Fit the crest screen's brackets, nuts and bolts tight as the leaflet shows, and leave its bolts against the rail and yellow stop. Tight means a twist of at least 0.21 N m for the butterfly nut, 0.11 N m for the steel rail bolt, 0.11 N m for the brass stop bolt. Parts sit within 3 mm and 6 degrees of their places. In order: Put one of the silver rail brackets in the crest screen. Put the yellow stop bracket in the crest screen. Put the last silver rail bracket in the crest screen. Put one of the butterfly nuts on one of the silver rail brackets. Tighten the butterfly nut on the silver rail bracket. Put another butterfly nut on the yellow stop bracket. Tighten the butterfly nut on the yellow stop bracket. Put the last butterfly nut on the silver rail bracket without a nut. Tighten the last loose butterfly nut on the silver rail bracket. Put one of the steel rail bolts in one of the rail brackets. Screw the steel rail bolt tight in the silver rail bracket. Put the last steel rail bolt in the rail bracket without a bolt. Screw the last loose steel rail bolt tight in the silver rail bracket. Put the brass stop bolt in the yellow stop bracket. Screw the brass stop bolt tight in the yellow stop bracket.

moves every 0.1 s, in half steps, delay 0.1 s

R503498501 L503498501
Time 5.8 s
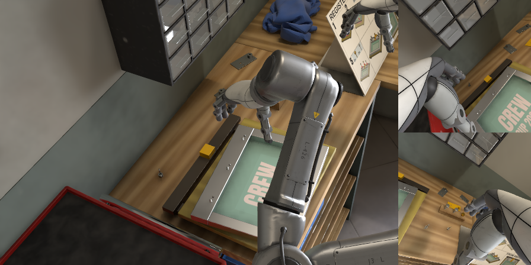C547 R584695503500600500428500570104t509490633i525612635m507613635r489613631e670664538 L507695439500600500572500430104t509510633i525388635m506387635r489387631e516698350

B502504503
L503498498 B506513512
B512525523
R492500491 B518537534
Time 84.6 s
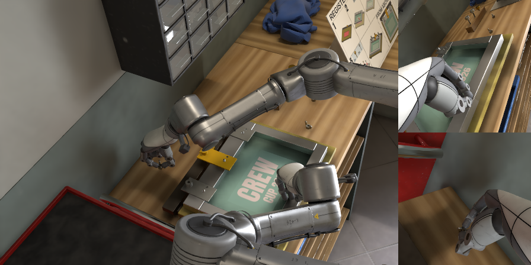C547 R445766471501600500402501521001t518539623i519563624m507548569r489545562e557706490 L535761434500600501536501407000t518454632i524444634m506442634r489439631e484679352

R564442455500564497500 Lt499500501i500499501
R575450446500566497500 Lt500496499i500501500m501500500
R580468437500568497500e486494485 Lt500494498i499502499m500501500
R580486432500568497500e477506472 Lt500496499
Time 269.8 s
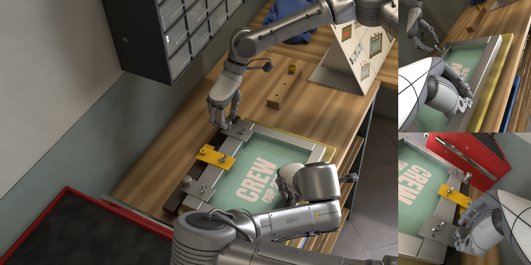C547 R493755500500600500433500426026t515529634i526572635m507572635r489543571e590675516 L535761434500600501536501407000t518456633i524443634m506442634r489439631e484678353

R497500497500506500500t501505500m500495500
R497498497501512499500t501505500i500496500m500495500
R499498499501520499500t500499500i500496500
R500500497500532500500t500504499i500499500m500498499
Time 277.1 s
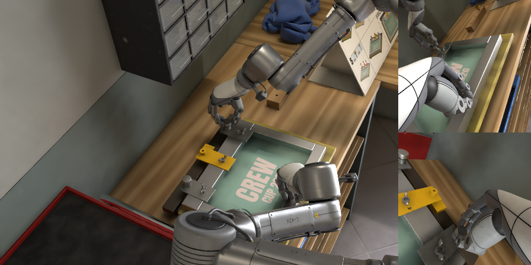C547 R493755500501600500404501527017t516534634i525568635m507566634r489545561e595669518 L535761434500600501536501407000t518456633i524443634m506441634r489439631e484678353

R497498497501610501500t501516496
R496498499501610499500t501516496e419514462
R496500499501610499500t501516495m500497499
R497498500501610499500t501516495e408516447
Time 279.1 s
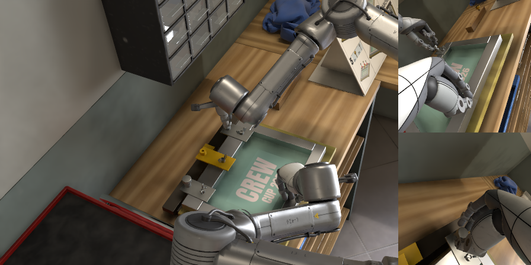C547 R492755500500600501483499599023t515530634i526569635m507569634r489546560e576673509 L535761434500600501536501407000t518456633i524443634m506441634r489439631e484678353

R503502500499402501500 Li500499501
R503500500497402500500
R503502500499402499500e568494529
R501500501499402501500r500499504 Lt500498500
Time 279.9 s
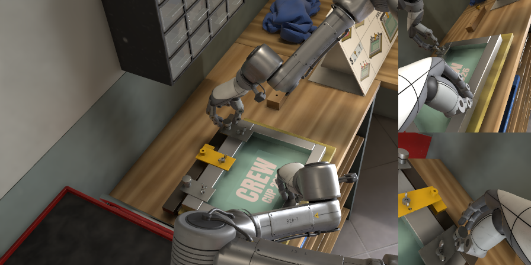C547 R493755500501600501400501503025t515530634i526571635m507571635r489544566e595665517 L535761434500600501536501407000t518456633i524443634m507442634r489439631e484678352

R496494504500460503500r500500503e469464478
R499496501500464500500r500500502e490512499
R500498497499462499500
R500500497500452497500 Lt499501500i501498501
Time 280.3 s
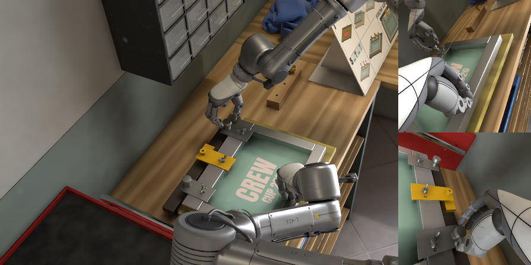C547 R493755501500600500406500465026t515530634i526572635m507572635r489544571e592661515 L535761434500600501536501407000t518456633i524443634m507442634r489439631e484678353

R501500499501436499500 Lm500498501
R501498496500430500500 Lt499502501i501497501
R501498496497454500500
Lt499501501
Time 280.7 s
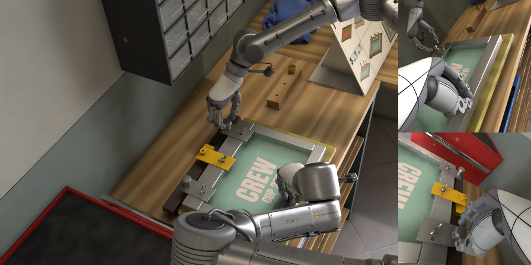C547 R493755500499600500430499428026t515530634i526572635m507572635r489544571e590675516 L535761434500600501536501407000t518456633i524444634m506442634r489439631e484678352

hold
R500500500501500499500
Rt500501501m500498500 Lt499503501
R500500500500504500500t501504501i500497501m500495500
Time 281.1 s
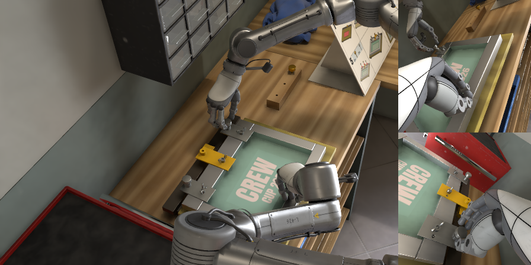C547 R493755500500600500433500426026t515530634i526572635m507572635r489544571e590676516 L535761434500600501536501407000t518455633i524443634m506441634r489439631e484678353

R501500499500508500500m500495500
R501498499500516500500t501505500i500496501m500496500
R500498497501524499500t500504499i500499499m500499499e503478500
R499500499501536499500t501509497i499497498m500497498r500500498 Lt499504501
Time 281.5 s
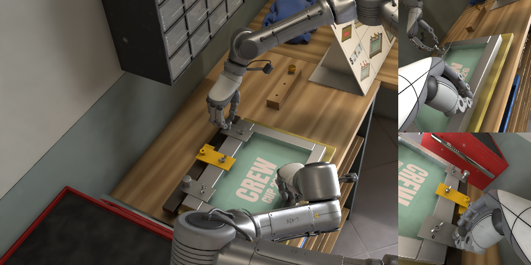C547 R493755500500600500426500432020t516533635i526569636m507568636r489544571e591673517 L535761434500600501536501407000t518455633i524443634m506441634r489439631e484678353

R499500499500546500500t501511497i499496498m500495498r500500497
R500498497501550501500t501513496i499495499m500495498r500500497e497438489
R500498497501550501500t501514496i499494499m500495498r500500497 Lt499503501
R499498499501546501500t501516495i499493498m500495498r500500497
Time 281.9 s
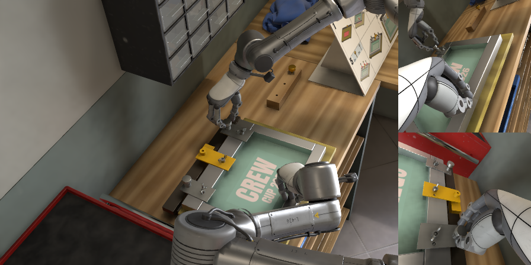C547 R493755501501600501408501461017t516534634i526568635m507566635r489544568e591660515 L535761434500600501536501407000t518456633i524443634m506442634r489439631e484678353

R500498497499540501500t501515495r500500497 Lt499502501
R500498494499538501500t501516495i499493498m499495498r500501497
R501500496499538501500t501516495r500501497
R500498497500538503500t501516495r500501497
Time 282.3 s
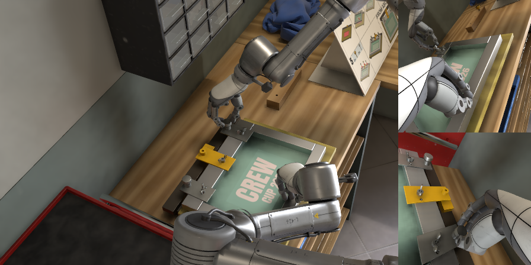C547 R493755500501600500401501490016t516534634i526568635m506565634r489544564e594661516 L535761434500600501536501407000t518456633i524443634m506441634r489439631e484678353

R498498496500540500500t501516495r500501497 Lt499503501
R498500496500564500500t501516495e496538504
R497500497500592500500t501516495r500501498
R497498497501606501500t501516495r500501499e450528484
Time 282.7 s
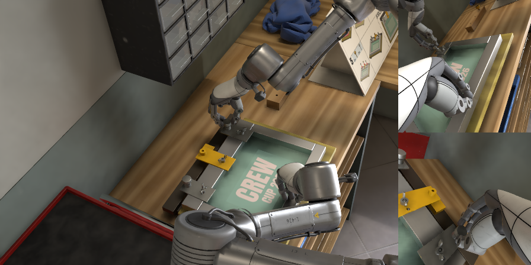C547 R493755500501600500402501522016t516534634i526568635m506565634r489545561e595667518 L535761434500600501536501407000t518456633i524443634m506441634r489439631e484678353

R497498497501610501500t501516495
R496500499503610500500t501516495e416516459
R496498499501610499500t501517495m501497499
R496498499500610497500t501517495e408516444
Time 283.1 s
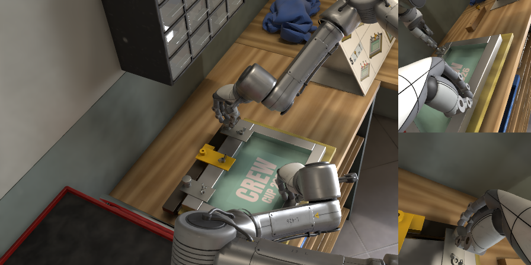C547 R493755500499600499456500590016t516533634i526567635m506564634r489546560e579673511 L535761434499600501536501407000t518455633i524443634m506441634r489439631e484678353

R496498499501612496500t501518495
R496498499503612497500t501518495i499495499
R497498500503604497500t501518494e427528440
R497500500500568497500t501518494
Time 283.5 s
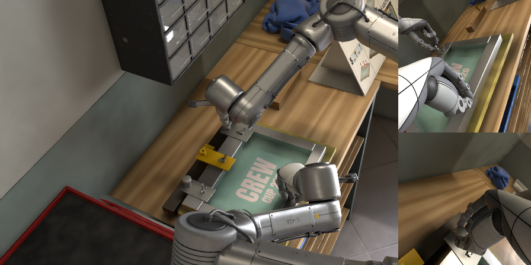C547 R493755500499600500535501594017t516533635i526566635m507565634r489546560e564677499 L535761434499600501536501407000t518455633i524443634m506441634r489439631e484678353

R497500500500528497500t501518494
Rt500517495i499495498m500494498
Rt500517495
Rt500513496i499496498m500495498
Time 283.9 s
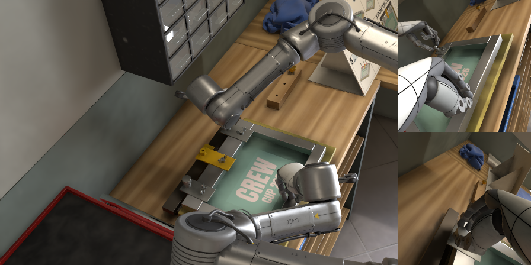C547 R493755500499600500554500584017t516534634i526567635m507566635r489546560e561678497 L535761434500600501536501407000t518455633i524443634m506441634r489439631e484678352

R500500503499494499500t500505499i500498500m500498500
R500500503499486499500t500499500i500500501m500501500
R500500503500456500500i500501500
R500500500500422500500m500501500
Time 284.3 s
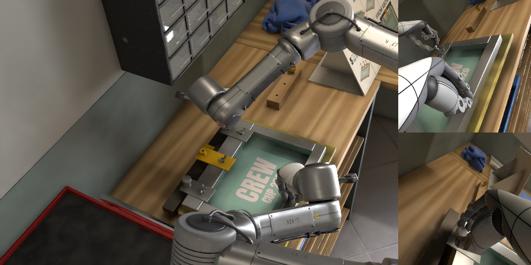C547 R493755500499600500546500589020t515532635i526567636m507568635r489546560e564677499 L535761434500600501536501407000t518455633i524443634m506441634r489439631e484678352

R503500500499406499500t500500499i500502500m500501500e556478545
R504500498499402499500t500499499i500503500m500502499
R504500498500402500500t500498499i500504500m500503499
R504502498500402500500m500502500e576490544
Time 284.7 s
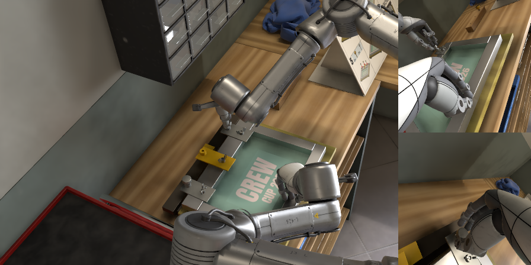C547 R492755500500600501479499598023t515530634i526569635m507569635r489546560e577673509 L535761434500600501536501407000t518456633i524443634m506441634r489439631e484678353

R503502500499402499500
R503500500499402499500r500499501
R503496500497400500500m500501500r500498505e567488530
R504500501497402500500t500500501r500499506
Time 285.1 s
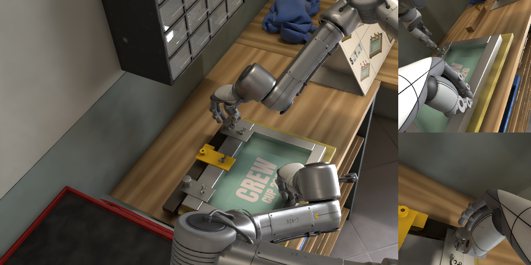C547 R493755500501600501420500559027t515529633i526572635m507571635r489546561e592671516 L535761434500600501536501407000t518456633i524443634m506441634r489439631e484678352

R503500503497406500500r500499506
R503502500497408500500r500499506e501452490
R500498500497424503500r500499505
R496492504497446503500e466446472
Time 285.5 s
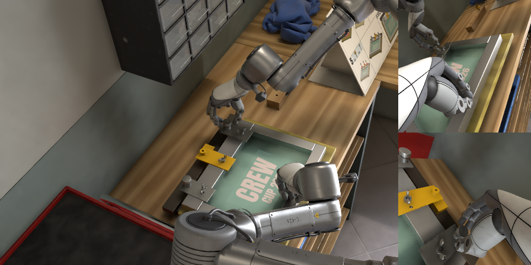C547 R493756500501600501400501494027t515529634i526572635m507572635r489544569e594661515 L535761434500600501536501407000t518456633i524443634m506441634r489439631e484678352

R496494504500458500500e474480484
R499498499500460500500
R501500496500458500500
R503500497501446499500
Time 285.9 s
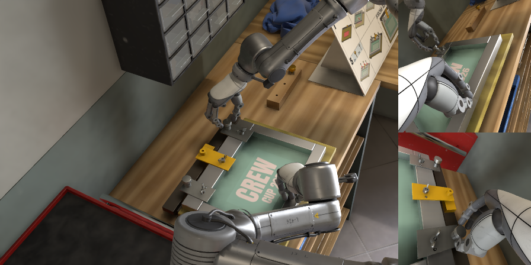C547 R493755501500600500406500466027t515529634i526572635m507572635r489544571e592660514 L535761434500600501536501407000t518456633i524443634m506441634r489439631e484678353

R501498499500430497500
R500498497499436499500
R501500496497466500500
R501500499499490499500
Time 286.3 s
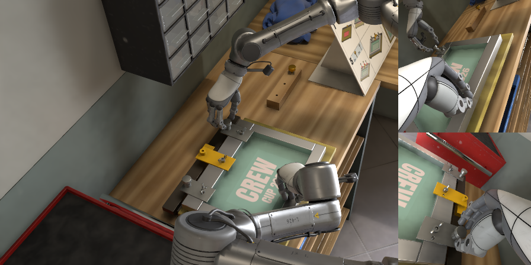C547 R493755500499600500432499427027t515529634i526572635m507572635r489544571e590676516 L535761434500600501536501407000t518456633i524443634m506441634r489439631e484678352

hold
hold
R500498497501504499500t501504500i500498500m500498500
R500498497501508499500t501505500i500496500m500496500
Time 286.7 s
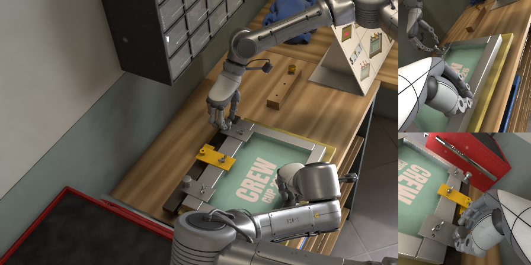C547 R493755500500600500433500426027t515529634i526572635m507572635r489544571e590676516 L535761434500600501536501407000t518456633i524443634m506441634r489439631e484678353

R499500499500516500500t501505500
R499500499500524500500t500500499i500496501m500496501
R499500499501538501500t500504499i499500500m499500500e508462500
R500500497501552501500t501510498i499497499m500498499r500500498
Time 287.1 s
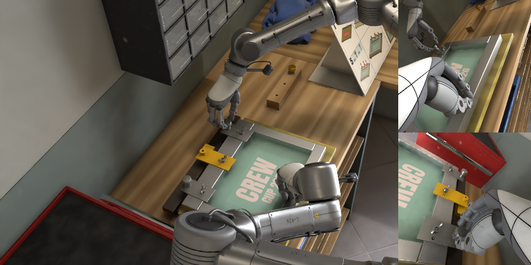C547 R493755500500600500422500437020t515531634i526568636m507567635r489544571e592672517 L535761434500600501536501407000t518456633i524443634m506441634r489439631e484678352

R501498499501558501500t501516496i499495497m500496497r500500497
R500498497500554500500t501516496i499494498m500495498r500500497
R500498494500546500500t501516495i499492498m500495498r500500497
R501500493500540500500t501515495r500500497e510504504
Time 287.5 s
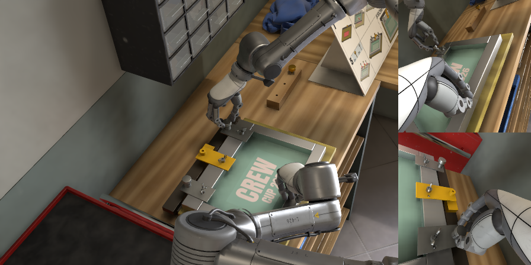C547 R493755501501600500405501468017t516534634i526568635m507566634r489544568e591660514 L535761434500600501536501407000t518456633i524443634m506441634r489439631e484678352

R500500492499540501500t501515495m500497499r500500497
R500500494500542503500t501516495r500501497e530564527
R498500496501556501500t501515496r500501497
R498500496501580501500t501516496r500501497
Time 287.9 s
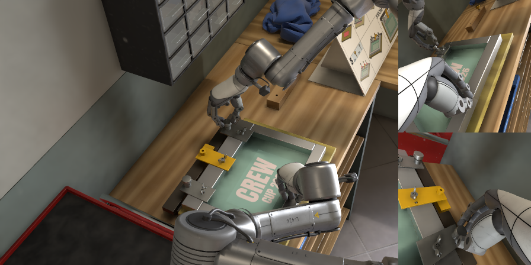C547 R493755500501600500400501498016t516534634i526567635m507565634r489544565e596665517 L535761434500600500536500407000t518456633i524443634m506441634r489439631e484678352

R497500497501596501500t501516495r500501497e473542494
R497500497500602503500t501516495i499494498m500495498
R496500499501602501500t501516495r500501499e432516471
R497500500503600500500t501516495i499495498r500501499
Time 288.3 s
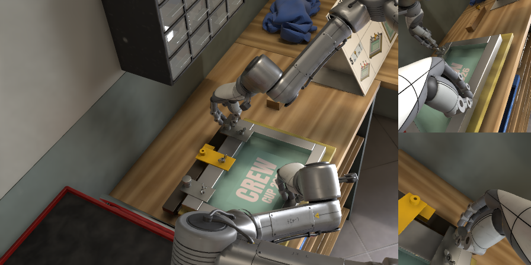C547 R493755500500600499420500560017t516534634i526566635m507567634r489546561e592674517 L535761434500600501536501407000t518456633i524443634m506441634r489439631e484678352

R497498500503602497500t501516495m499494498
R497498500503602497500t501516495i499496499e412514451
R499500499503576497500t501517495
R500500500503536497500t501517495i499497499
